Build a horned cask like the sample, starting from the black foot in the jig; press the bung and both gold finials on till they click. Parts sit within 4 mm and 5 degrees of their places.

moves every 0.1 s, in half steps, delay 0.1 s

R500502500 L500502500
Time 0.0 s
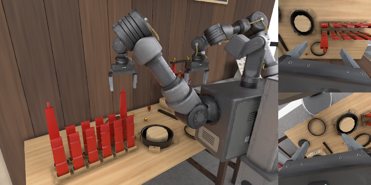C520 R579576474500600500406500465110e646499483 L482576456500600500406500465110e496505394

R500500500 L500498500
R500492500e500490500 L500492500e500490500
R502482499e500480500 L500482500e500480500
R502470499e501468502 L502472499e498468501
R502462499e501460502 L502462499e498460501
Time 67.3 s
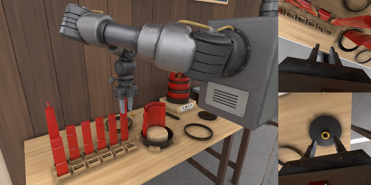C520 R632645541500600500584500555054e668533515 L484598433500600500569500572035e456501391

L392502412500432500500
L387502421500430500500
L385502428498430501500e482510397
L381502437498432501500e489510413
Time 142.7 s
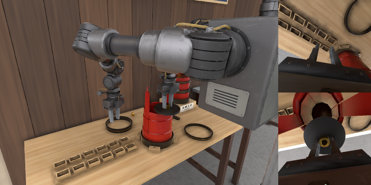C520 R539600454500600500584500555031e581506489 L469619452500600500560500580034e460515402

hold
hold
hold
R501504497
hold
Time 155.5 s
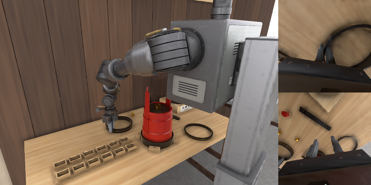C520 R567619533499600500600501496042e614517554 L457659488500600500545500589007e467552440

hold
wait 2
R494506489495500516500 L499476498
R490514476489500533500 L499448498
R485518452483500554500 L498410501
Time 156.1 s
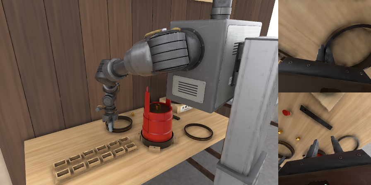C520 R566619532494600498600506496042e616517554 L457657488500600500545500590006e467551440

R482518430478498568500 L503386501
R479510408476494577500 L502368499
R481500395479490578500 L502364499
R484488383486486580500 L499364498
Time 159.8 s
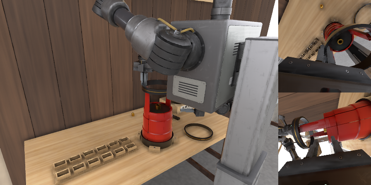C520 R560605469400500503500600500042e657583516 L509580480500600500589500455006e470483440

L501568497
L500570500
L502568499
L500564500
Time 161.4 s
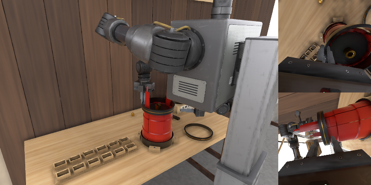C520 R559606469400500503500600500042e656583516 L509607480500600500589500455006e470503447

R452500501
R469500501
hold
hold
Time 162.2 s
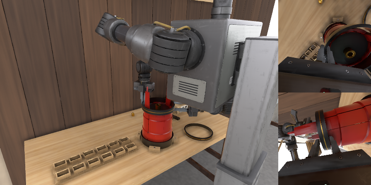C520 R550605469400500503500600500028e650587516 L509607480500600500589500455006e470503447

R500502500
R500502500500500500500
hold
R500502500
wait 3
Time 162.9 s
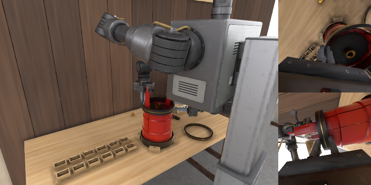C520 R550605469400500503500600500027e650587516 L509607480500600500589500455006e470503447

hold
L500502500500500500518
hold
hold
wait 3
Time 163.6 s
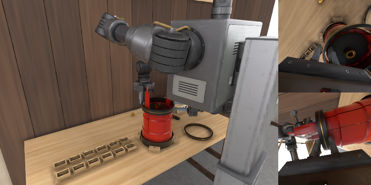C520 R550605469400500503500600500027e650586516 L509607480500600500589500455024e470503447

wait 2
L500492500
L500472500
L498464492495492491500
L493470479488478475500
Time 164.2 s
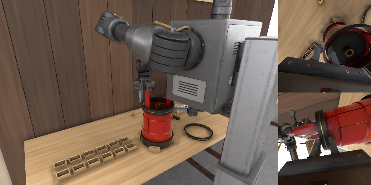C520 R550605469400500503500600500027e650586516 L509603480501600500589500455024e470501447

L488484470482466457500
L483492468484460449500
L483498468487458445476
L486498471490460449500
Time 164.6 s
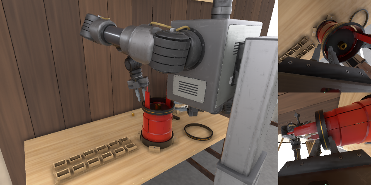C520 R550605469400500503500600500027e650586516 L507600475529596494593470478024e456504436

L490504476493468458500
L496516487496480474500
R503510501 L498530494498490488500
R501526502e491508497 L500538500
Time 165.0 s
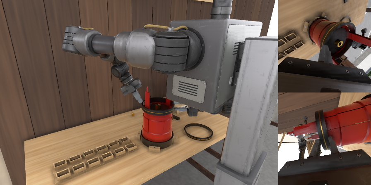C520 R550605469400500503500600500027e650586516 L505601471552585498585448497000e442515421

R501540502e487512493 L500544500
R500544500e489514491 L502546499
R500540500 L500540500
R499532498 L500532500
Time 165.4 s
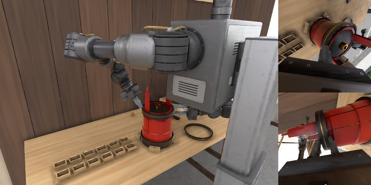C520 R550613469400500503500600500027e649588515 L505609471553585498585447498000e442521421

R499528498 L500526500
R502530499 L500528500
R502536499 L500534500
R500544500 L499544498
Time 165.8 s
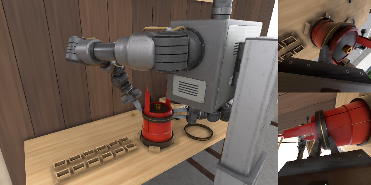C520 R550618469400499503499600500027e648590514 L505614471553585498585447497000e443525422

R500550500 L500550500
R499552503 L500552500
R501552502 L501550502
R497550499e484516484 L499550498500500500500
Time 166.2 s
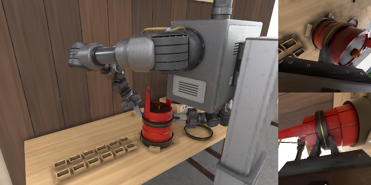C520 R551626469400499503499600500027e647592511 L505623471553585498585447497000e444531423

R497546497 L497544497
R496538499 L497538497
R496530501 L497530499
R498526501 L500526500
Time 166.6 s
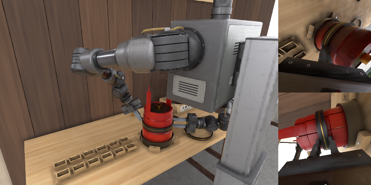C520 R551633469400499503499600500027e645595508 L505630471553584498584446497000e446536424

R497522499 L500520500
L499514498
hold
hold
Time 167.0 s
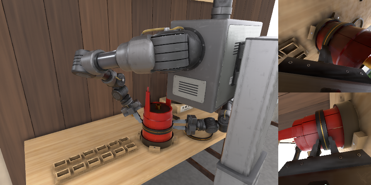C520 R551635469400499503499600499027e645596506 L505632471553585499585447497000e446538424

hold
hold
R498508501501500497510 L483490499
R498508501501500497508 L467474496501496497532
L462462474510480486500e445486419
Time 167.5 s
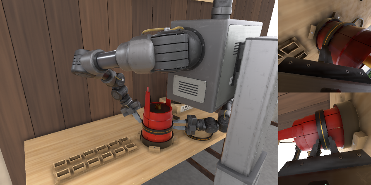C520 R551635469400499503499600499027e644596506 L503631470553585498585447497000e446538423

R502504499 L475464447518462471500
R525502498 L495464432525452459500
R547504502498502494500 L510462432529448453500
R551516536485512478500 L523458440530446450500
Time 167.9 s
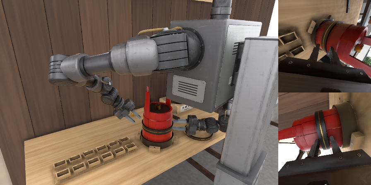C520 R553636469400500503500600500035e645596506 L499624461566571523572431509032e434539400

R542530573470522457500 L530458450530444450500
R530538593459528444500 L532462456531446452500
R522540588456526441500 L530466455531446452500e536566354
R520534569456526441500 L532472450534446454500e549568371
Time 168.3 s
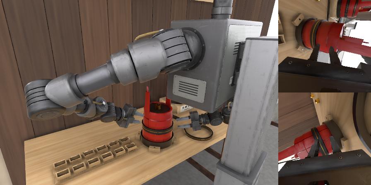C520 R561642483406531514527594478035e654588512 L505616451569541560542410514032e433553364

R526530548457524438500 L537474444534444454500
R531522530460520435500 L543470438530442455500
R531516518467516435500 L542466441523446459500
R520510510481506445500 L531474467514462472500
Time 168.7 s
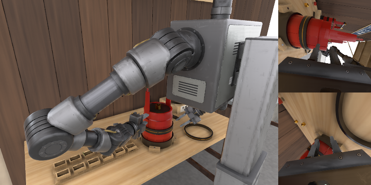C520 R565647491430570513556565449035e655576524 L512610440548508587509401504032e444566341

R507510508492496456500 L518488498
R495510506499490465500e417460562 L510498518503494495500
R493510504502488466500e385456568 L507502521
R497508503502488466500 L507502517
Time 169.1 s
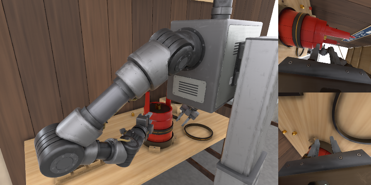C520 R567648493452587508572544447035e645567536 L516607439537500593500400500032e452574335

R512506505499488463500 L505502509
R526506509496488459500
R535508512492488456500 L502502499
R540506513492490454500e386458511
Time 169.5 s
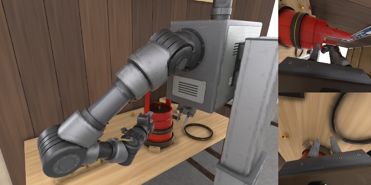C520 R569648493473596504584526453035e618557546 L517607441537500593500400500032e452576337

R549500514494494456500e421476502
R548496512497498463500e451488499
R532498507499500477500e472496498
R513500500
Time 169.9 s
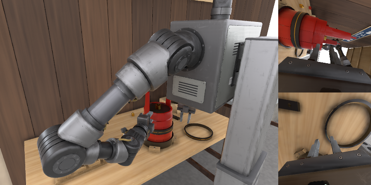C520 R577647496497600500589503455035e603551548 L517607441537500593500400500032e453576337

R501504497499500496500
R501504497
hold
hold
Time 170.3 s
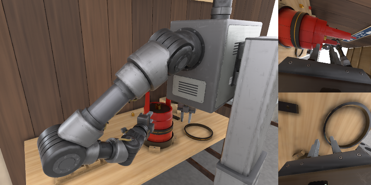C520 R578647496500600500589500455035e601551547 L517607441537500593500400500032e453575337

R500502500
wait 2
R500516500
R500534500
R503548501
R503552501
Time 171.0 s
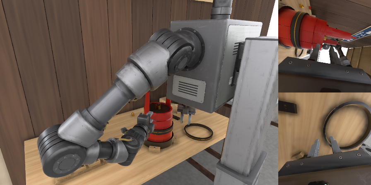C520 R578651496500600500589500455035e602553547 L517607441537500593500400500032e453575337

R503546501
R502538499
R500522500
R500510500
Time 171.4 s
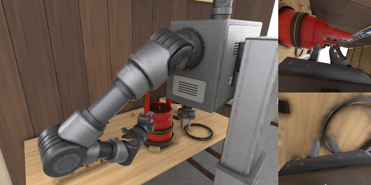C520 R578659496500600500589500455035e605558545 L517607441537500593500400500032e453575337

hold
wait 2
R500502500500500500465
hold
hold
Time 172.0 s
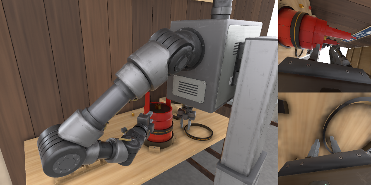C520 R578660496500600500589500455035e605559545 L517607441537500593500400500032e453575337

hold
hold
hold
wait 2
R498476501
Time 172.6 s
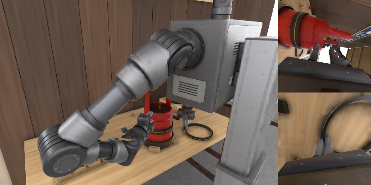C520 R578660496500600500589500455006e605559545 L517607441537500593500400500032e453575337

R494450506500504500500
R473428527499512503500e489438525
R453418549497520505500e495420529
R439410566497528505500
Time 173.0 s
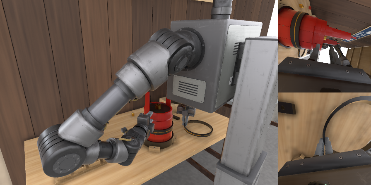C520 R576652498499600500588501452006e604553547 L517607441537500593500400500032e453575337

R437410572497532503500
R438410576498534501500
R439408578499536498500
R439404578501540497500
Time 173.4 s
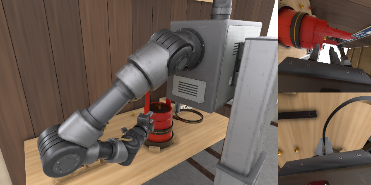C520 R564634512496600498576502435006e604536552 L517607441537500593500400500032e452576337

R441404573501544496500e483414505
R441402567501546496500
R442398561501546496500
R439392551501548497500e467408489
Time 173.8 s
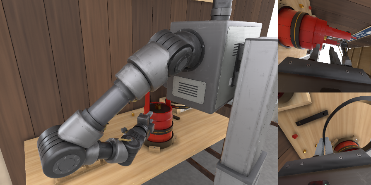C520 R553615526498600499554500416006e602520553 L517607441537500593500400500032e452576337

R437390539501550497500e456392480
R434388523499550498500e452392473
R430388505499548498500e449400466
R429390481500542500500e447406460
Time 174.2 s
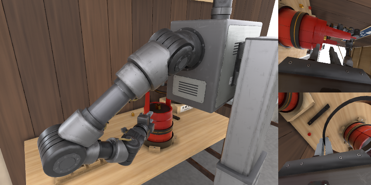C520 R540593534500600500524500403006e594501550 L517607441537500593500400500032e453575337

R431398455500536500500e446416456
R441414426501528502500e446420450
R452432402500518500500e446432448
R471456383500506500500e448452454
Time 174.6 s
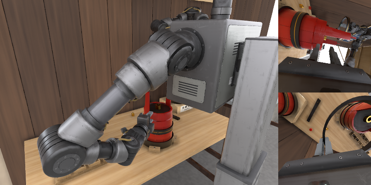C520 R527572527499600500498500400006e584484541 L517607441537500593500400500032e453575337

R491476373500496500500e452472463
R509492376500488500500e459482469
R519504389497484499500e462490472
R520516418497486499500
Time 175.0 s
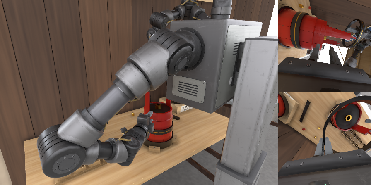C520 R524566503499600501498501400006e574476533 L517607441537500593500400500032e453575337

R513522450497490499500
R507518477
R502510493
hold
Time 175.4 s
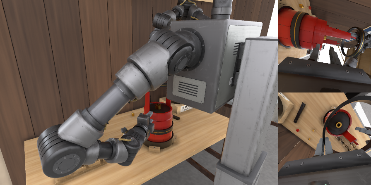C520 R527569491500600500505500400006e569476530 L517607441537500593500400500032e452575337

hold
hold
hold
hold
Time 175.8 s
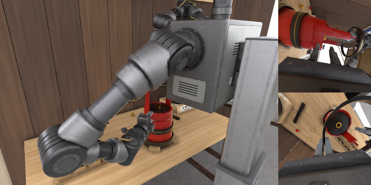C520 R527569491500600500505500400006e569477530 L517607441537500593500400500032e452575337

hold
hold
R503502501
hold
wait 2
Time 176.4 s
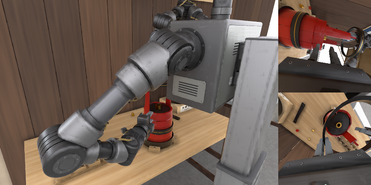C520 R527569491500600500505500400006e569477530 L517607441537500593500400500032e452575337

R500506500
R500510500498500501500
R500516500
R500518500
R502522499
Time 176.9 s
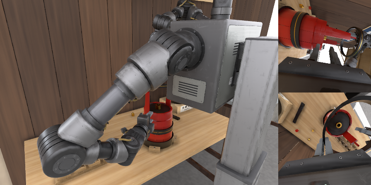C520 R527570491500600499505499400006e569478531 L517607441537500593500400500032e452575337

R500524500501500497500
R499524498503500497500
R497524499503500497500
R497522499503500495500
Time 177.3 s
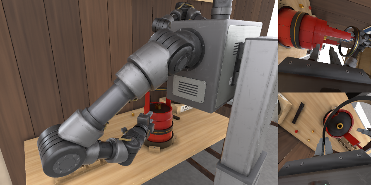C520 R527575491501600500505500400006e566481531 L517607441537500593500400500032e452575337

R500518500
R500514500
R501512502
R503510503
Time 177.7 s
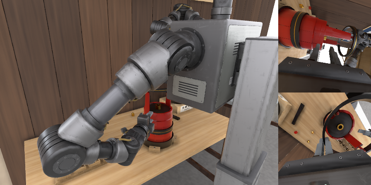C520 R527577491504600500506500400006e564483530 L517607441537500593500400500032e452575337

R506510505
R504514505
R503520503
R500524500501500502500
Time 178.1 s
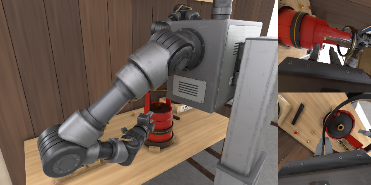C520 R528579492503600501505500400006e565484531 L517607441537500593500400500032e452576337

R500526500499500504500
R502528499497500505500
R503530501497500505500
R501522502
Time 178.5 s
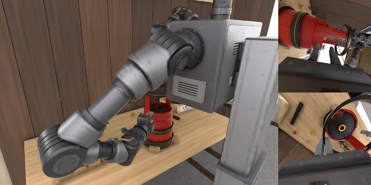C520 R528583492501600500505500400006e564487532 L517607441537500593500400500032e452575337

hold
R499502498
hold
hold
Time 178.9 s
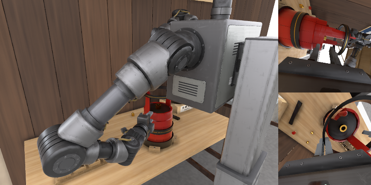C520 R528586492500600500505500400006e564490533 L517607441537500593500400500032e452575337

hold
R500516500e496504499
R500530500
R500546500
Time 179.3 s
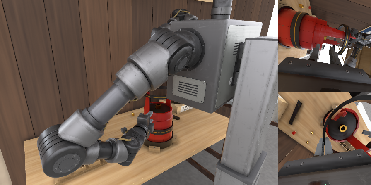C520 R528586492500600500505500400006e564490533 L517607441537500593500400500032e452575337

R500552500
R500556500
R500552500
R499546498
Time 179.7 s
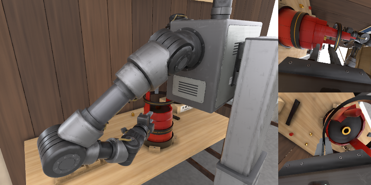C520 R528596492500600500505500400006e561497533 L517607441537500593500400500032e453575337

R497540497
R497532499
R500524500
R501518502
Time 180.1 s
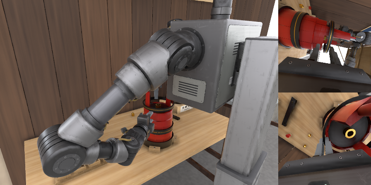C520 R527604491500600500505500400006e559504534 L517607441537500593500400500032e453575337

R502516499
R500514500
R500512500
hold
